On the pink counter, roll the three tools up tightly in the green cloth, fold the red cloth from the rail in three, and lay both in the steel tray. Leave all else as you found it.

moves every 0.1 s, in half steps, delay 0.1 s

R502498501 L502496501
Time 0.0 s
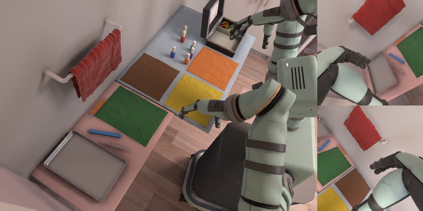C559 R579606373500600500405500531080t513490603i518589604m503590605e631602422 L544630317500600500595500469081t513510603i518411604m503410605e564621244

R504492499 L504492499
R509478498e511480497 L509478498e514476496
R511462497501500502500e522460496 L511460499501500502500e525454490
R513448497e525448492 L511446497e525444492
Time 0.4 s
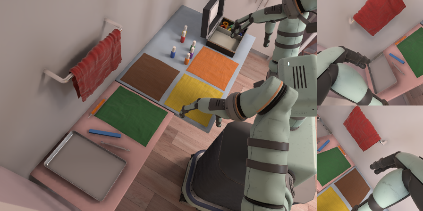C559 R580603373500600500405500531080t513490603i518589604m503590605e632600421 L544627317500600500595500469081t513510603i518411604m503410605e566619244

R511444499e522448487 L509442498e521444500
R502450501e517452490 L502450501e516450500
R495460503e512456495 L498462501e511456499
R495460503e509456496 L496462501e511456499
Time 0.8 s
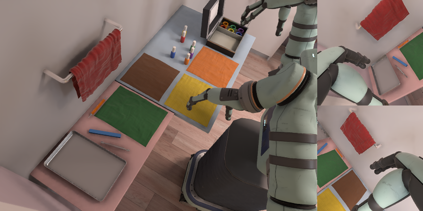C559 R581592372499600500405499531080t513490603i518589604m503590605e638589419 L546615317499600501595501469081t513510603i518411604m503410605e571607243

R499460502e509456498 L498460501e511454499
R502458501e509456496 L502458501e511454499
R502458501e509456496 L504458501e510454501
R500460500e507458498 L502460501500500500500e508456500
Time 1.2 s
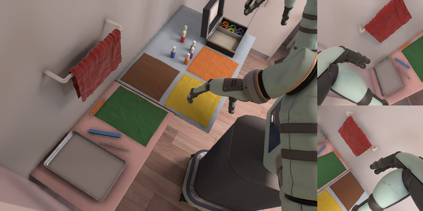C559 R580583373500600500405500531080t513490603i518589604m503590605e641579418 L545607317500600500595501469081t513510603i518411604m503410605e574597243

R498470501498500499500e505460504 L498470501e506460500
R497484503e503474505 L495484503e502472499
R497496503 L497496503
hold
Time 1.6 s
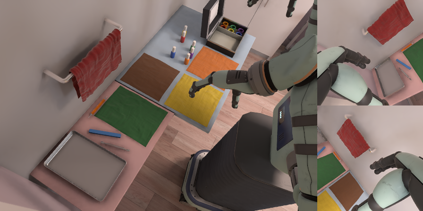C559 R580578373500600499405500531080t513490603i518589604m503590605e642570418 L544602317500600500595500469081t513510603i518411604m503410605e576588242

R502496501 L502496501500500500500
hold
hold
L506496500
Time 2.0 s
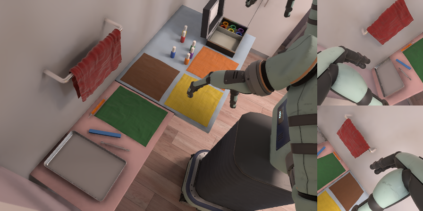C559 R579579373500600499405500531080t513490603i518589604m503590605e642571418 L544603318500600500595500469081t513510603i518411604m503410605e576588242

L501502504496504501500
L492512512492512500500
L485524523487518501500e471514521
L476538533485526502500e458524530
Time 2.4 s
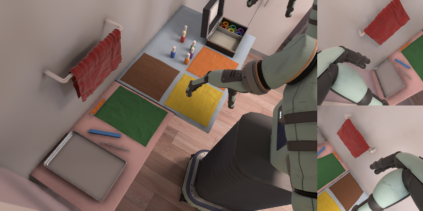C559 R580579373500600499405500531080t513490603i518589604m503590605e642571418 L543605319500600496593499463081t513510603i518411604m503410605e574589244

L472550540482534503500e449534536
L471562546481540503500e443546540
L471576552479548500500e436562544
L469588554482552499500e434578544
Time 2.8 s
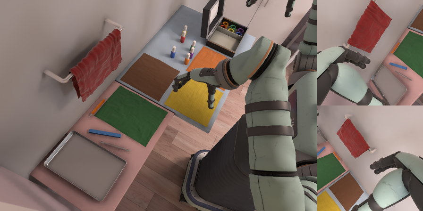C559 R579579373500600499405500531080t513490603i518589604m503590605e642571418 L536618328496598482580493440081t513510603i518411604m503410605e564596251

L469598554488556499500e434598542
L472608550492556498500e439618539
L473614544497556497500e449638534
L475618537504552495500e463648529
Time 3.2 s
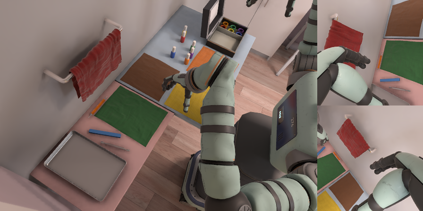C559 R579579373500600499405500531080t513490603i518589604m503590605e642571418 L528640339488596476548485414081t513510603i518411604m503410605e550617260

L476620527509546496500e481656517
L477622514513540497500e499662510
L478622504513532497500e517660505
L479618492515524498500e533650501
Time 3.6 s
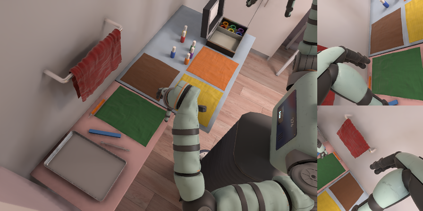C559 R579579373500600499405500531080t513490603i518589604m503590605e642571418 L522667345485598488516491402081t513510603i518411604m503410605e545650264

L481616480515516500500e547640494
L483612470513510499500e556624493
L489602466508506500500e560604492
L494590463506502500500e556584493
